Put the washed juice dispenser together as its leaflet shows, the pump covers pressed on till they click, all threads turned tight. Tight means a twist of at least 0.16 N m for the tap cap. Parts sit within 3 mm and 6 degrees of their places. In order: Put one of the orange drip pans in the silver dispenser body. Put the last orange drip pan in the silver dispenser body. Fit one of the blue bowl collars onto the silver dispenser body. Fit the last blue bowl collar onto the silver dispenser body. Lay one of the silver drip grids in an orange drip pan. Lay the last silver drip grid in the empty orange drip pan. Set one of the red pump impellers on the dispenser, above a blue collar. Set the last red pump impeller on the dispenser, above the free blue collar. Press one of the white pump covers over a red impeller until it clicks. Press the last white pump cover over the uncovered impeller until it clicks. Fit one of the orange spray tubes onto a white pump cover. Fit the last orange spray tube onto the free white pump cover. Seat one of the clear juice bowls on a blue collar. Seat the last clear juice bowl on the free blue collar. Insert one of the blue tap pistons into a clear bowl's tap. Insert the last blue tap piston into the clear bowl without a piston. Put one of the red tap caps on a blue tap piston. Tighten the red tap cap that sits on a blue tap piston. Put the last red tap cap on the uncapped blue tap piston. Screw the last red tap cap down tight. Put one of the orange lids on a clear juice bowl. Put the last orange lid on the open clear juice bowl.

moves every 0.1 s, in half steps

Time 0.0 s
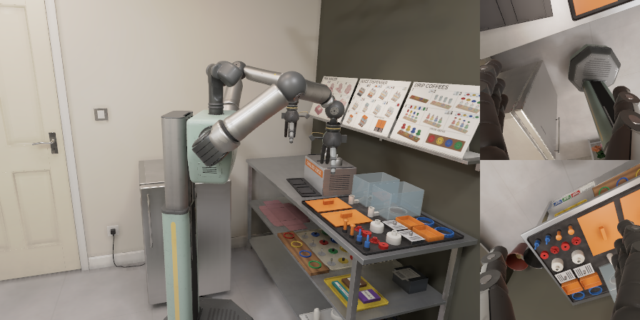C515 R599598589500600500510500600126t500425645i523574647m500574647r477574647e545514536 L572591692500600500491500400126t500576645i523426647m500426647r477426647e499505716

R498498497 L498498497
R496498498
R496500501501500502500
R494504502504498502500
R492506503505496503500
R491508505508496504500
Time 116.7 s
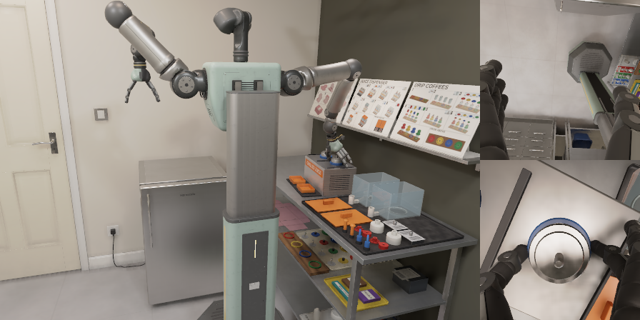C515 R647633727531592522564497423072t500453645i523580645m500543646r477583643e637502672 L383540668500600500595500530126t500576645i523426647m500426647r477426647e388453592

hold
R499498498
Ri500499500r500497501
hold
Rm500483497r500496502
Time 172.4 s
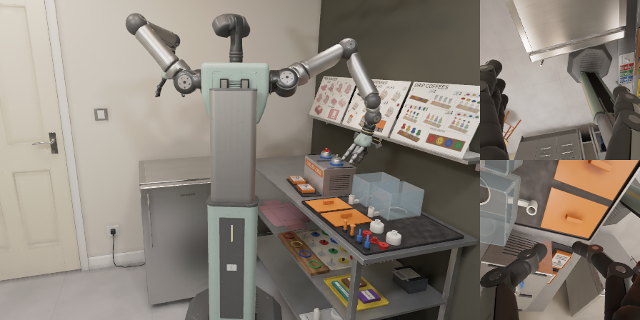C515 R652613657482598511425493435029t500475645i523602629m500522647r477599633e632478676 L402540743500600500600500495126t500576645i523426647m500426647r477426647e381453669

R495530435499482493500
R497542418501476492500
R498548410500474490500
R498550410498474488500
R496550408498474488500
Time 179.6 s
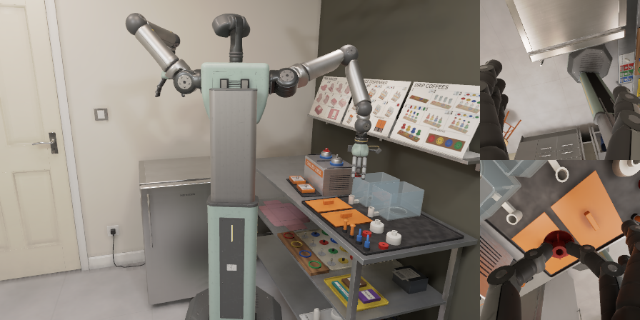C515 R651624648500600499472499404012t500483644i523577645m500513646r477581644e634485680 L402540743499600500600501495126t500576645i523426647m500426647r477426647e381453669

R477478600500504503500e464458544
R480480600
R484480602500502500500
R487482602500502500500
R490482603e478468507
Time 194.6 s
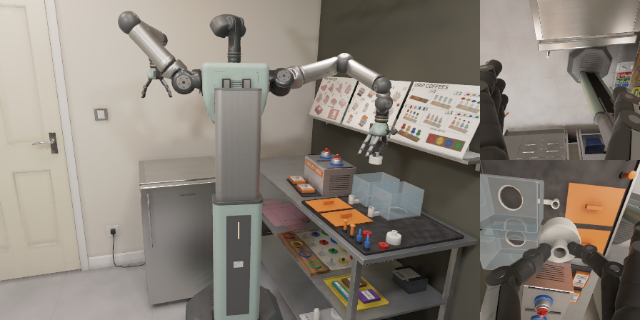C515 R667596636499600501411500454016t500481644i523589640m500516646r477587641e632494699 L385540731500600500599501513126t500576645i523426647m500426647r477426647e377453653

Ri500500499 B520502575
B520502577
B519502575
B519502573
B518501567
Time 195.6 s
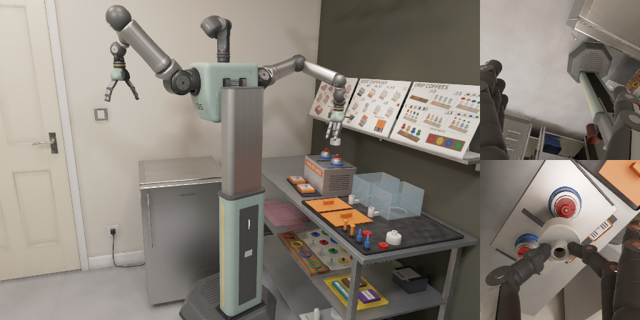C515 R644596735500600500443500418016t500481644i523584643m500516646r477587641e587494771 L351540685500600500581500558126t500576645i523426647m500426647r477426647e380453614

hold
hold
hold
hold
hold
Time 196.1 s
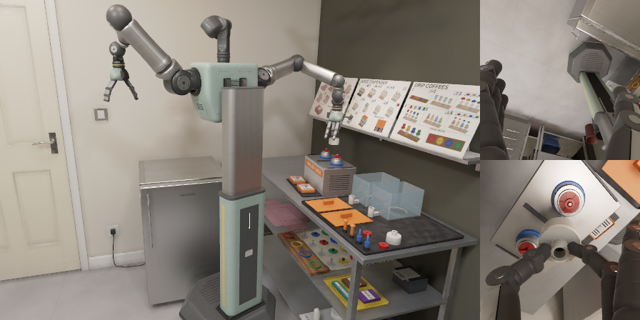C515 R643596736500600500444500417016t500481644i523584643m500516646r477587641e586494772 L351540683500600500581500559126t500576645i523426647m500426647r477426647e380453613

hold
hold
hold
hold
R498504514500506500500
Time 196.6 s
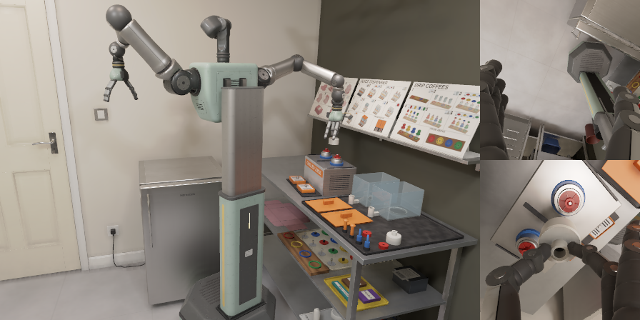C515 R643596736500600500444500417016t500481644i523584643m500516646r477587641e586494772 L351540684500600499581500559126t500576645i523426647m500426647r477426647e380453614

R497512538500512500500
R494520566500518500500
R492526583500524500500
R492526586500526500500
R492524580500524500500
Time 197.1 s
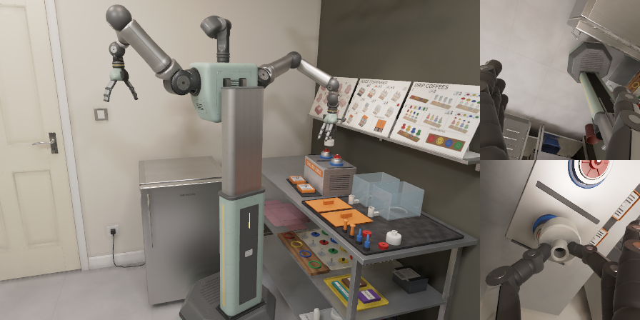C515 R641602754500600500430500429016t500481644i523584643m500516646r477587641e582489774 L351540684500600499581500559126t500576645i523426647m500426647r477426647e380453613

R496518559499518498500
R497510535500510500500
R500504516502504499500
R498500501502502499500
hold
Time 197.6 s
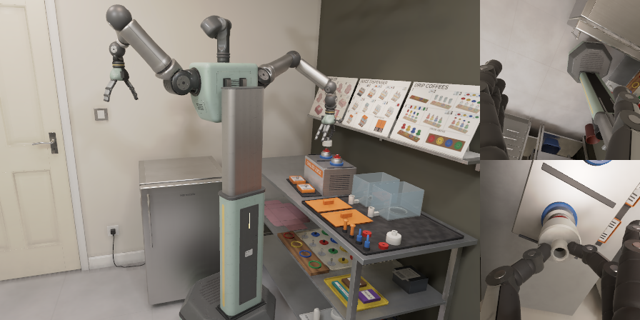C515 R641605764500600500423500436016t500481644i523584643m500516646r477587641e580488775 L351540684500600500581500559126t500576645i523426647m500426647r477426647e380453613

hold
hold
hold
hold
R501498494
hold
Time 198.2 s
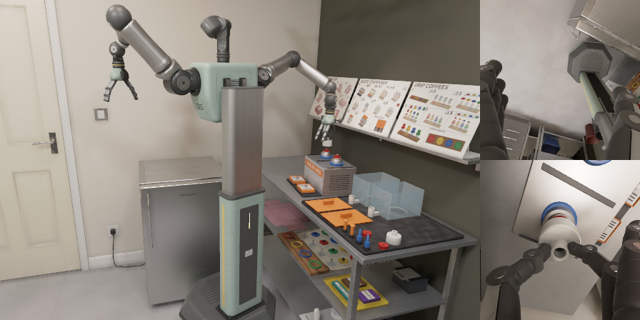C515 R641605764500600500423500436016t500481644i523584643m500516646r477587641e580488775 L351540684500600499581500559126t500576645i523426647m500426647r477426647e380453613

hold
hold
R499504498500500503500
R500512500
R502514499
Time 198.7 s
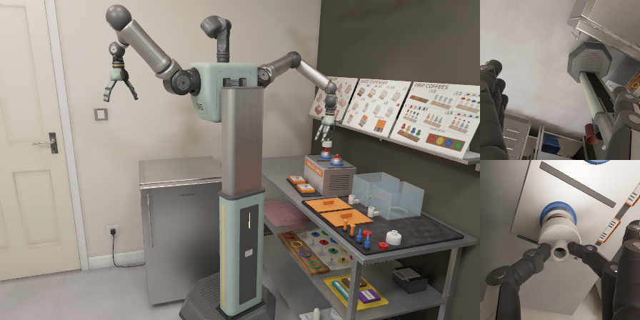C515 R641606764499600500423499436016t500481644i523584643m500516646r477587641e581489774 L351540684500600499581500559126t500576645i523426647m500426647r477426647e380453613

R502512496
R500506497
hold
hold
R499498496
hold
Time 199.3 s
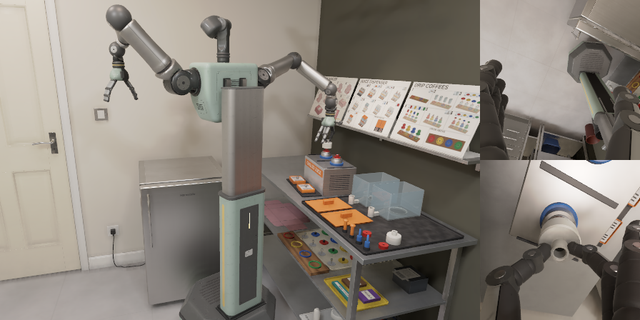C515 R641608764499600500423499436016t500481644i523584643m500516646r477587641e582490774 L351540684500600499581500559126t500576645i523426647m500426647r477426647e380453613

R500504497
R500508497
R500510497
R500510497
R498508497
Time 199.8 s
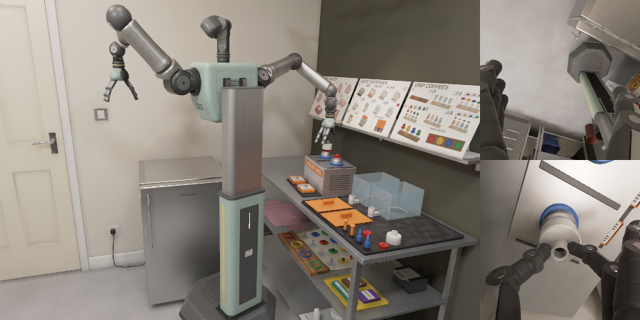C515 R641610764499600500423499436016t500481644i523584643m500516646r477587641e583491774 L351540684500600499581500559126t500576645i523426647m500426647r477426647e380453613

R499508496
R499510496
R500510497
R500508497
R500508497
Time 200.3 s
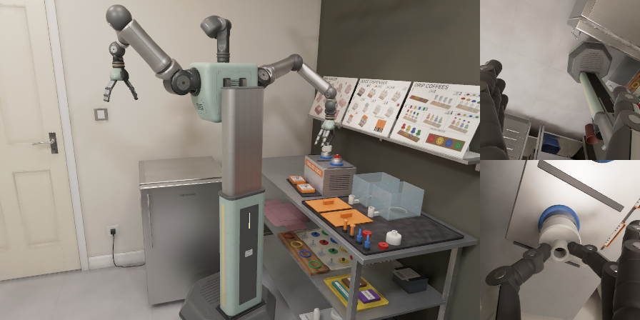C515 R641613764499600500423499436016t500481644i523584643m500516646r477587641e584493774 L351540684500600499581500559126t500576645i523426647m500426647r477426647e380453613

R500510497
R499510498
R499508496
R499504496
Rt500508497m500489496
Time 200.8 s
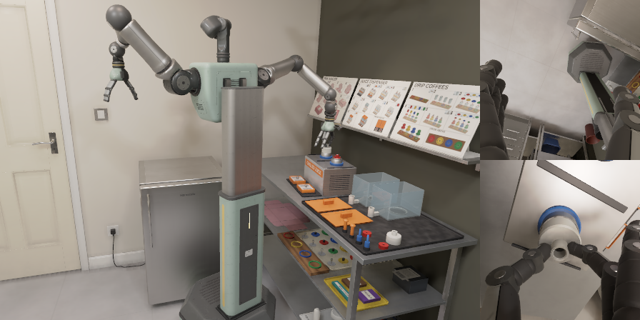C515 R641616764499600500423499436016t500481644i523584643m500516646r477587641e585494773 L351540684500600499581500559126t500576645i523426647m500426647r477426647e380453613

Rt500509497m500487495
Rt500511496m500484494
Rt500513495m500481492
R499506496t500515494m500478490
R499510496m500478490
R499514496
R499518496
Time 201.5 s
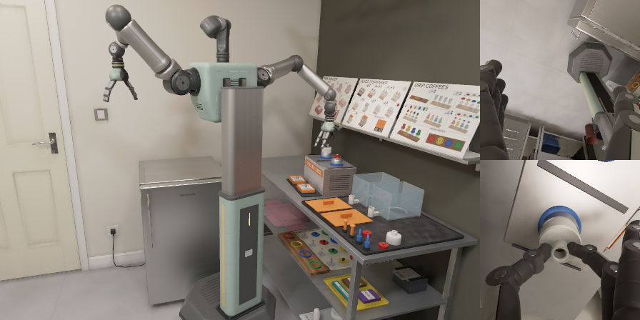C515 R641616764500600500423500436015t500482644i523584643m500515646r477587641e585494773 L351540683500600500581500559126t500576645i523426647m500426647r477426647e380453613

R499522496
R499526496
hold
R499524496
hold
hold
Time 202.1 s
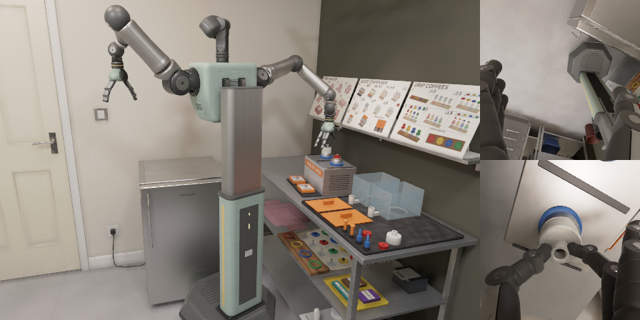C515 R641616765501600501423501436015t500482643i523584643m500515645r477587641e585495773 L350541683500600500581500559126t500576645i523426647m500426647r477426647e380453613

R499518496
R499512496
R499506496
R499502496
R499500496
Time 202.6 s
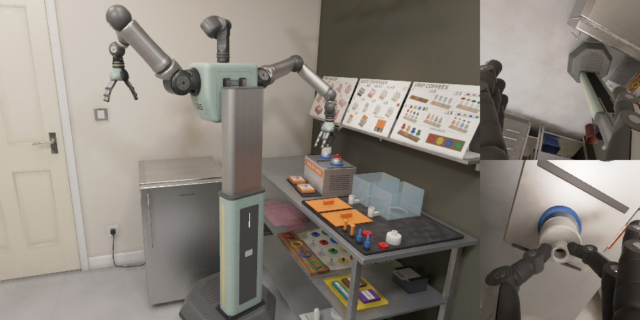C515 R641616765500600500423500436015t500482644i523584643m500515646r477587641e585494773 L351540684500600499581500559126t500576645i523426647m500426647r477426647e380453613

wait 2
Rt500507498i500503498m500488496
Rt500500499i500501500m500499500
Rt500499500m500501500
hold
Rt500499500m500501500
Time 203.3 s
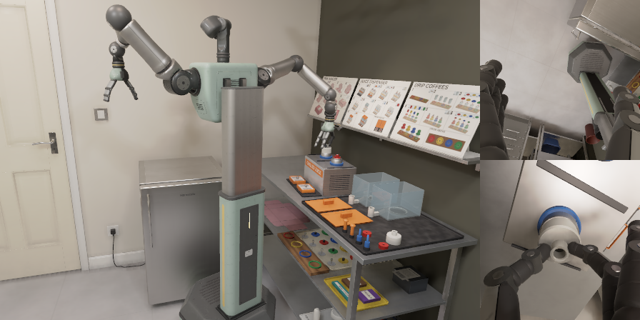C515 R641616764499600500423499436019t500480644i523584643m500517646r477587641e585494773 L351540684500600499581500559126t500576645i523426647m500426647r477426647e380453613

Rm500502500r500501499
Rt500494500i500504497m500507500r500504498
Rt500491501i500511493m500509500r500509494
Rt500490501m500510500r500509493
Rt500490502i500511492m500508501r500505496
Rt500490502i500509493m500503501r500504497
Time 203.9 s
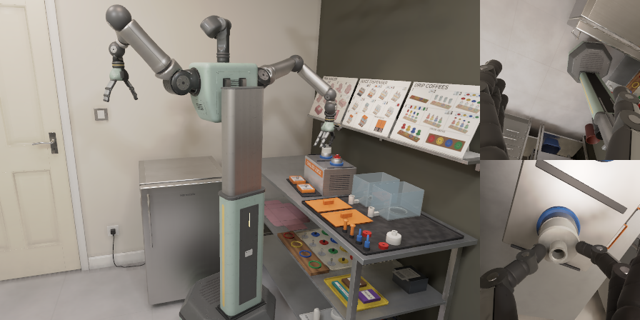C515 R641616764499600500423499436034t500474644i523594636m500527646r477593637e585494773 L351540683500600500581500559126t500576645i523426647m500426647r477426647e380453613

Ri500508494m500499501r500505496
Ri500506495r500510492
Rt500501500r500508493
Rt500501500
R500492497t500503499m500498499
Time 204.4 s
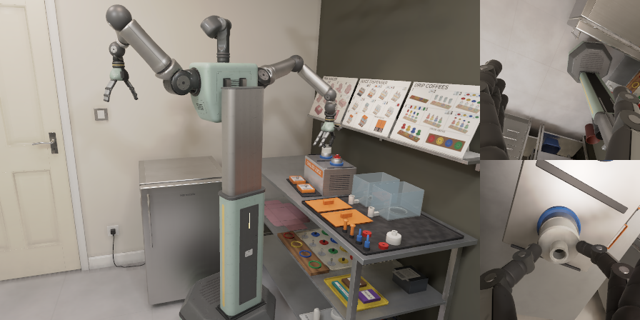C515 R641616764499600500423499436041t500468645i523602630m500527647r477600632e585494773 L351540684500600499581500559126t500576645i523426647m500426647r477426647e380453614

R500480497t500508498i500499501m500488497r500501499
R493466495t500514496i500496504m500479493r500498502e485486510
R480458491t500517495i500492506m500476491r500495504
R460460485t500499501i500501499m500507502r500503497
R443472479
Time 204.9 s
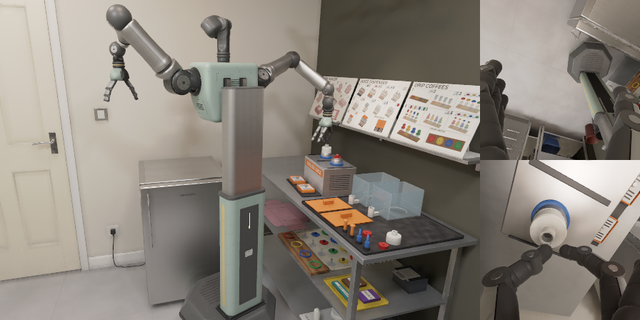C515 R635608763499600500423500436013t500480642i523598633m500511643r477598633e579489776 L351540684500600499581501559126t500576645i523426647m500426647r477426647e380453613

R440482479i500506495
R456490484
R476496489
hold
hold
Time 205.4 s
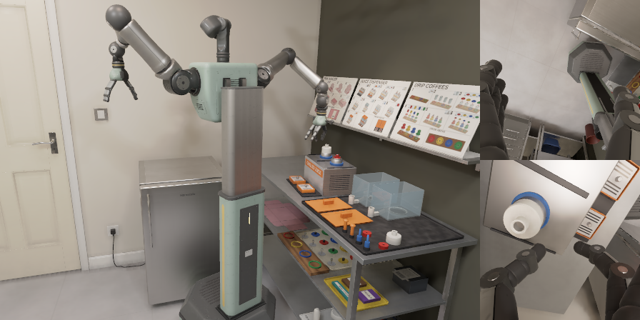C515 R627606760499600500423499436033t500474645i523602629m500524647r477602629e574484778 L351540683500600500581500559126t500576645i523426647m500426647r477426647e380453613

R500500497
hold
B499500498
B498500490
B496500479
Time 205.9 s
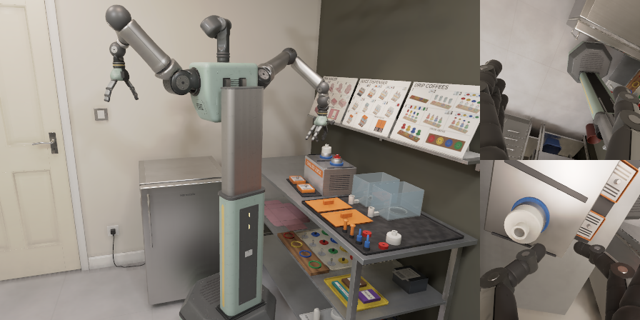C515 R628606756499600500422499438033t500473645i523602629m500524647r477602629e575484777 L351540686500600500582500557126t500576645i523426647m500426647r477426647e380453614

B493499468
B490499459
B488499449
B487500442
B486500434
